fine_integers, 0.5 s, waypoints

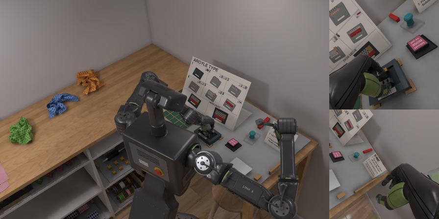R 343 -401 312, 0 0 -100, 97 23 0, 13, tips 15 27 124, 16 66 125, 7 44 74, -10 40 66, -21 39 60. L 420 12 62, -1 0 -100, -98 22 1, 5, tips 15 -32 124, 16 -62 126, 6 -43 73, -10 -40 65, -21 -39 59. Base. Camera -663 -673 1438, 55 50 -67, 59 -80 -11
34321,-40122,31217,19421,24664,-45,1347,1537,2669,12437,1562,6650,12513,664,4382,7444,-979,4045,6576,-2106,3876,5987,42023,1241,6175,19611,-24442,-51,541,1498,-3218,12447,1596,-6183,12597,637,-4333,7268,-956,-4028,6463,-2090,-3884,5874,0,0,0

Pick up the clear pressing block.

44850,-29592,19518,24104,19988,-122,2986,1543,1547,12396,1556,7758,12485,662,4386,7438,-980,4035,6487,-2170,3890,5930,39016,15616,17206,19430,-24571,2,496,1488,-3257,12441,1590,-6182,12594,640,-4328,7437,-963,-4006,6493,-2090,-3884,5976,-4,21,2
